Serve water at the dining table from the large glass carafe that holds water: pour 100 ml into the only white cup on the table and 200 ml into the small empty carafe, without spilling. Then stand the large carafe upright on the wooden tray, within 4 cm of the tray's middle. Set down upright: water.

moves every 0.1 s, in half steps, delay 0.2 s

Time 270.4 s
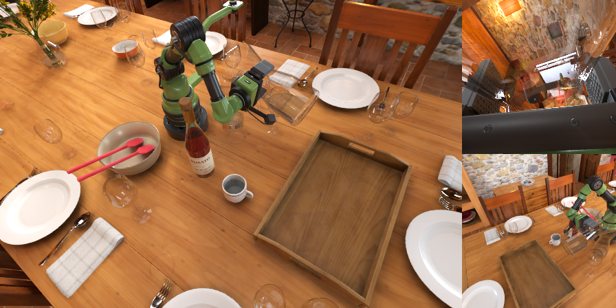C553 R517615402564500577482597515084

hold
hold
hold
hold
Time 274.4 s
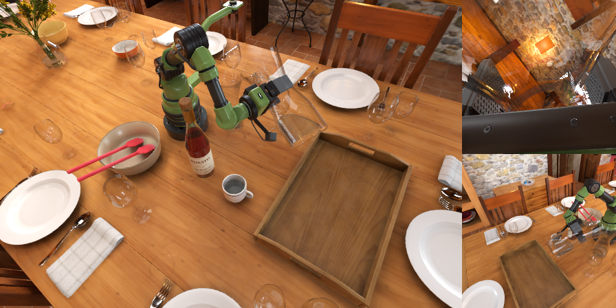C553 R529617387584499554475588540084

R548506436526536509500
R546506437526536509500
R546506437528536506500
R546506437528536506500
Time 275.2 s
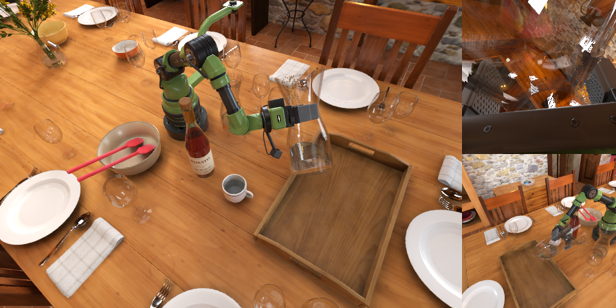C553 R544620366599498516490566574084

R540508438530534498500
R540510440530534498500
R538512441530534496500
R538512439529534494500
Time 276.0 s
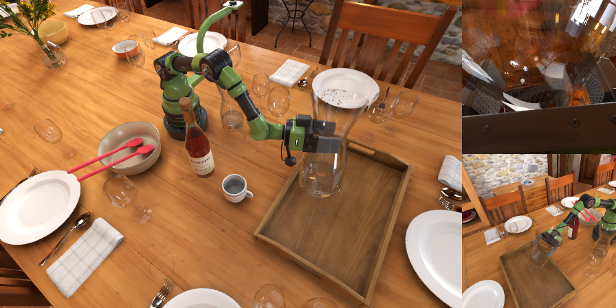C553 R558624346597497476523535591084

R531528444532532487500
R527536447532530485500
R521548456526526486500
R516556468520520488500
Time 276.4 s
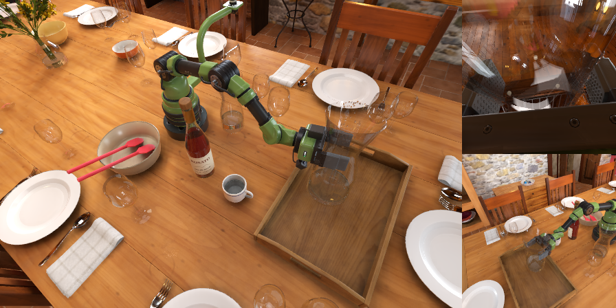C553 R563628336591497458542516589084

R510556481
R504550491
R502536498
R500526500
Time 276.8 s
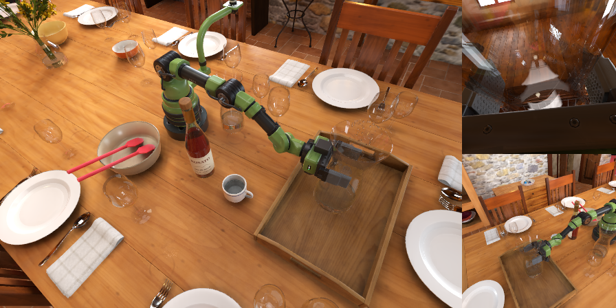C553 R566637330584497446554501584084

R500516500500500500500
hold
R500506500
hold
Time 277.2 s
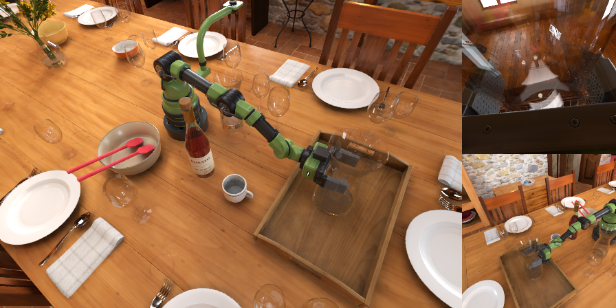C553 R566642330584497446554501584084

hold
hold
R500498500497500497500
hold
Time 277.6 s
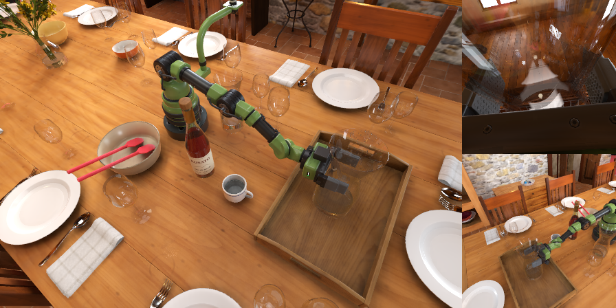C553 R566642330584497446554500584084

hold
hold
hold
hold
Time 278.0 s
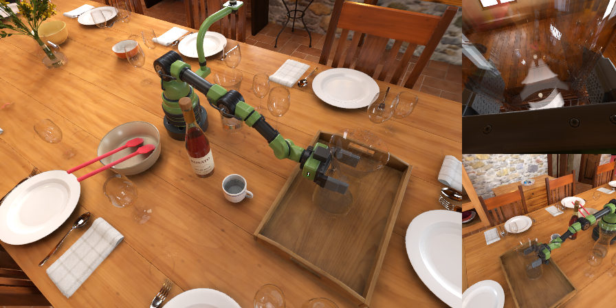C553 R567642329584497446554500584084

hold
hold
R500498500498500498510
R500500500500500500500
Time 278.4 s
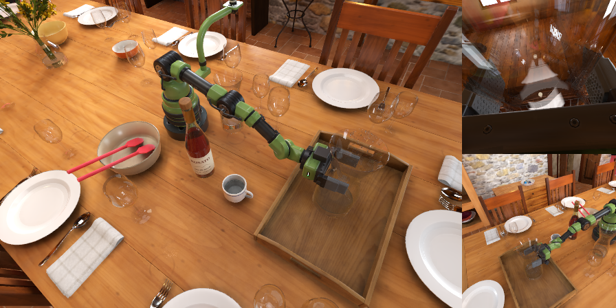C553 R566642330584496446554500584084

hold
R500502500502500502500
hold
R498504500502500502500
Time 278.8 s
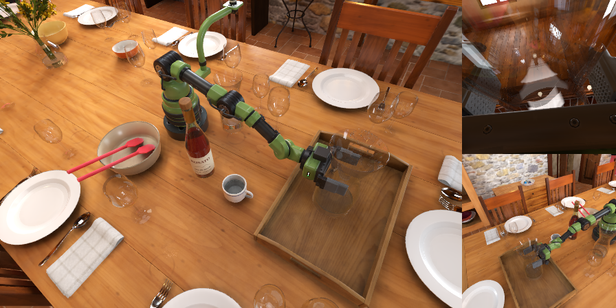C553 R567642330584496446554500584094

R497508503503500503500
R491508506
R482506512
R471500519
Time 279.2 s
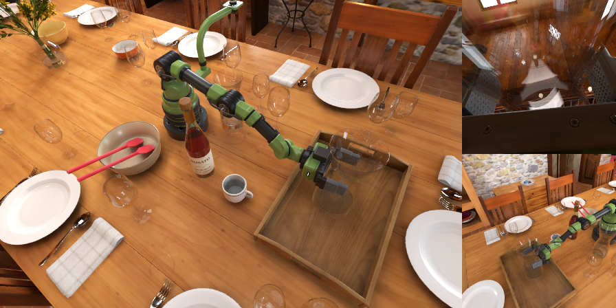C553 R566643330584497446554500584094

R459496527
R448488534
R437476540
R432460544
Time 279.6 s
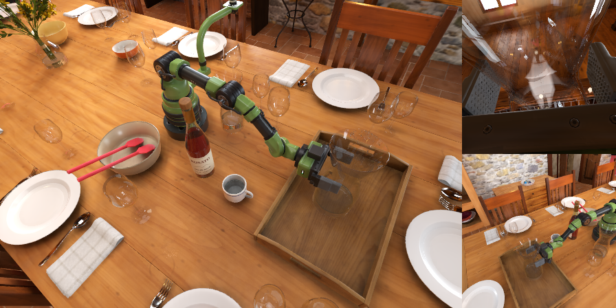C553 R562643332584498446554500584094

R430442546
R439432542
R450428533500500500500
R466440522
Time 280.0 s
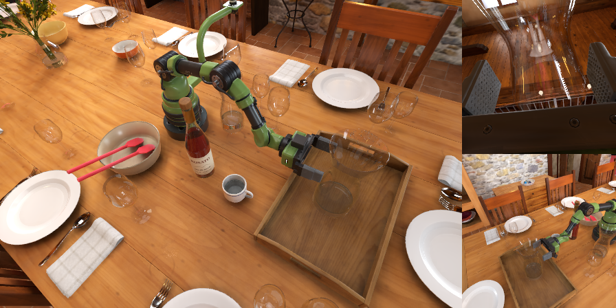C553 R552638339584499446554500584094

R480454512
R491472506
hold
R498494500
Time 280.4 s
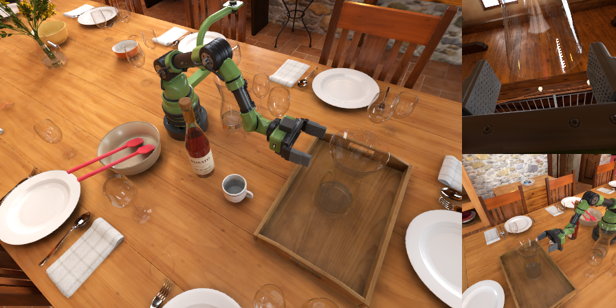C553 R545628344584499446554500584094

hold
hold
hold
hold
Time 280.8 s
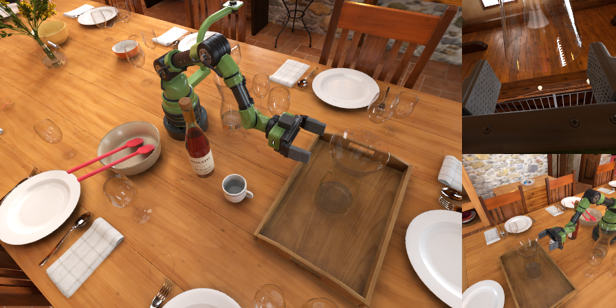C553 R544626344584499446554500584094

hold
hold
hold
hold
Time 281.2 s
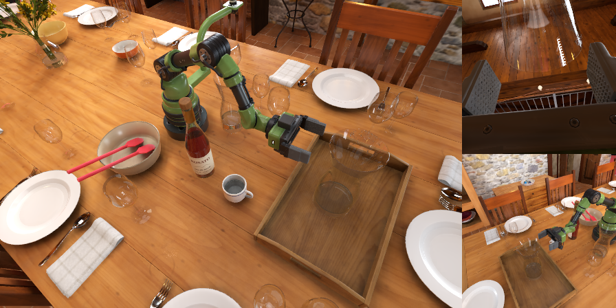C553 R544626344584499446554500584094

hold
hold
hold
hold
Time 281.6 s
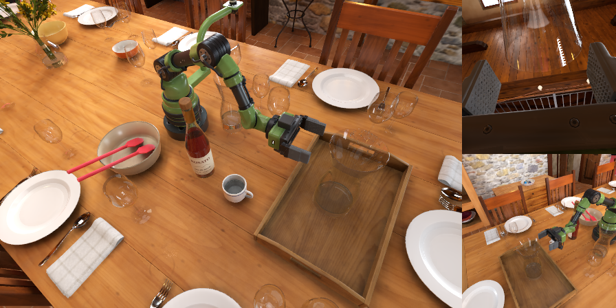C553 R544626344584499446554500584094

hold
hold
hold
hold
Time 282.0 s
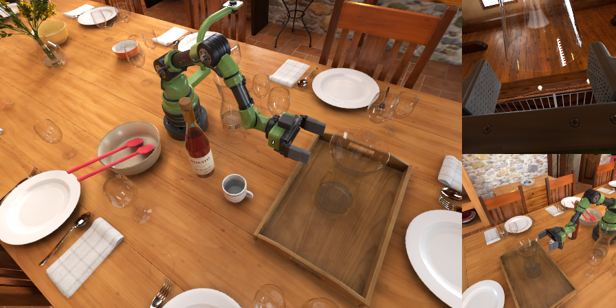C553 R544626344584499446554500584094

hold
hold
hold
hold
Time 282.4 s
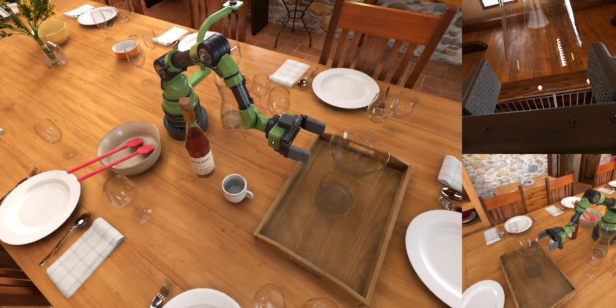C553 R544626344584499446554500584094

done
